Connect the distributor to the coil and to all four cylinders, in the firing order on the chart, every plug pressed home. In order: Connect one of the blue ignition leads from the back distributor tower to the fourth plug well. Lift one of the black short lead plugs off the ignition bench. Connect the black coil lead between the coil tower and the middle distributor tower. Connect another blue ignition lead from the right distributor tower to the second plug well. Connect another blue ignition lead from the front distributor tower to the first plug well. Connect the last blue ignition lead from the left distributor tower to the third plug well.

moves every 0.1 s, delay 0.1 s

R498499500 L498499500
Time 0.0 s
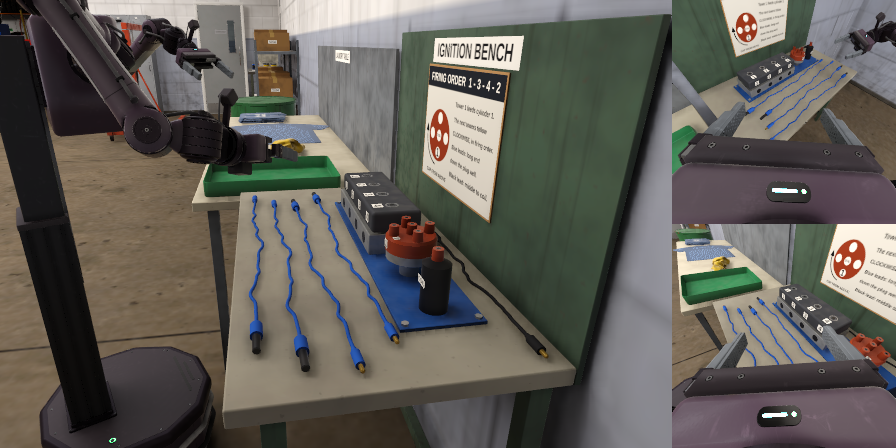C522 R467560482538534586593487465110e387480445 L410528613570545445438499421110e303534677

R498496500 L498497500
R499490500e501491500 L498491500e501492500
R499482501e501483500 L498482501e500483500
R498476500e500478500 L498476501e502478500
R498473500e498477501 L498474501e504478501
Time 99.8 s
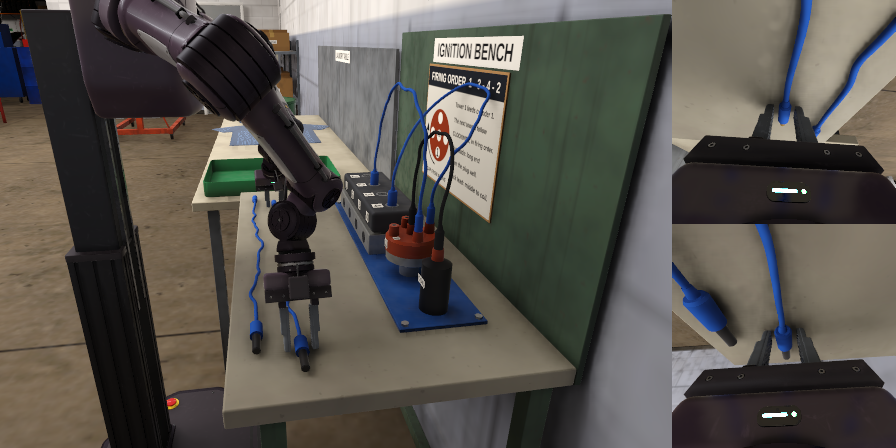C522 R487625410508590457598500518035e470511386 L452625595492590542402500481029e434513618

hold
hold
R499500500
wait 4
R499500501
L499499501
hold
hold
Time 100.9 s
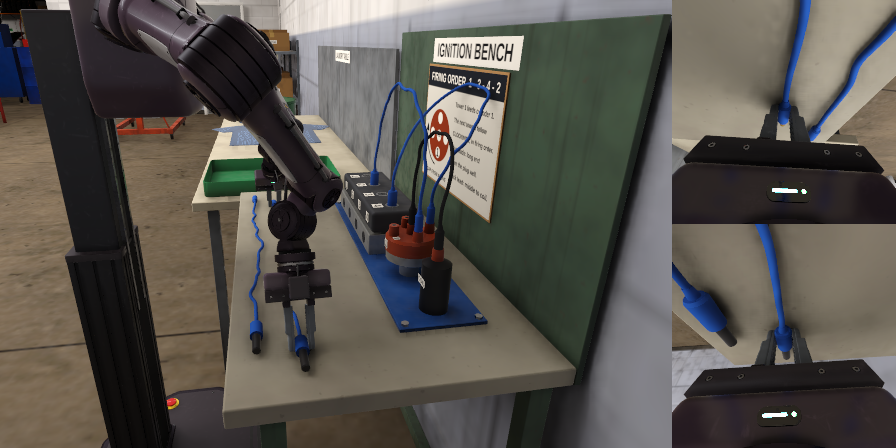C522 R487625410508590457598500518022e470511386 L451625595492590542402500481015e434513618

hold
R499498501501500499500 L500498500499499499500
R499495501503501499500 L500495499498498498500
R499489501506503498500 L499489499497496496500
R500484502508504497500 L499484499495494493500
R500479506511506497500 L501480501493491491500
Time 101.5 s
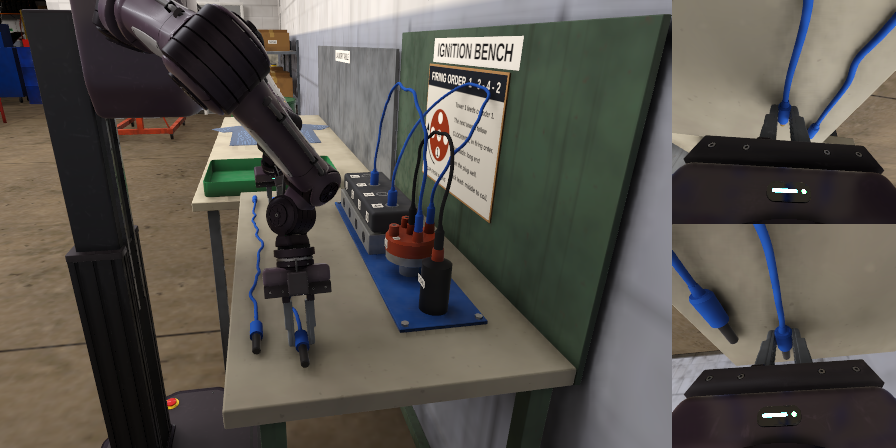C522 R487622411509592463599497515022e467509383 L452622595495592538403504477015e431511620

R501477510514507496500 L503477504492490490500
R504477517515507495500 L506477507491489489500
R505478522515507495500 L509479510491489488500
R507479525515507495500 L510481514491489488500
R507481527515508496500 L511481515491489488500
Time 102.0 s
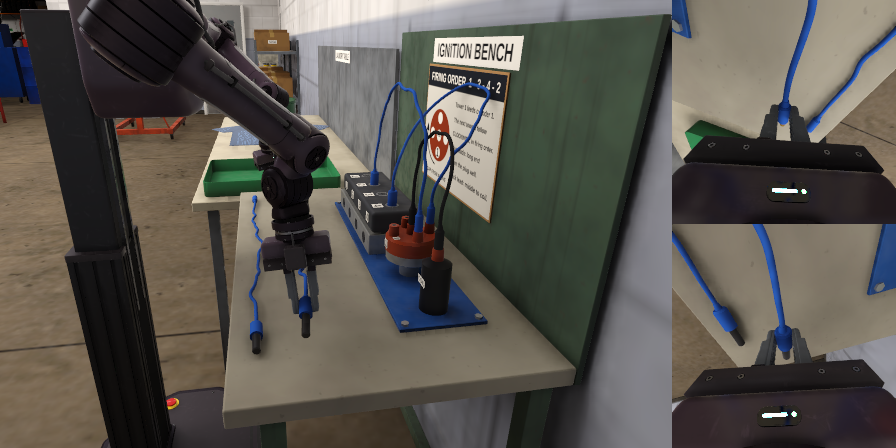C522 R489610419514598486599486500022e453500373 L455610598508597523412518456015e409501627

R508481528515508496500 L511481515491488488500
R508480528515507495500 L511480516491488488500
R507480528515507495500 L511480516490489488500
R507480528515507495500 L511480516491489488500
R507480527515507495500 L511481516491489489500
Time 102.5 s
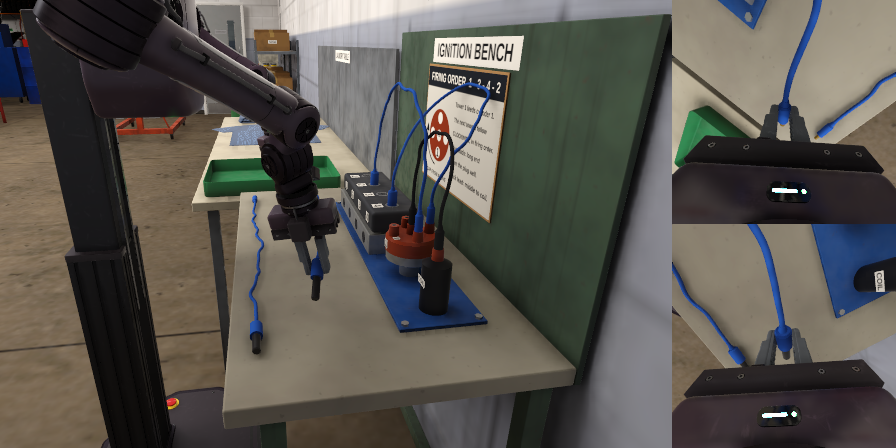C522 R494599435522597511596480481022e445497369 L462599607526596510429526434015e386493625

R508480528515508495500 L512480516491489488500
R508480528515508495500 L512480516491488488500e476498491
R508481529515507495500 L512482516491488488500e480501492
R508483531516507495500 L513484517491489488500
R509485533515507495500 L513486519491489488500
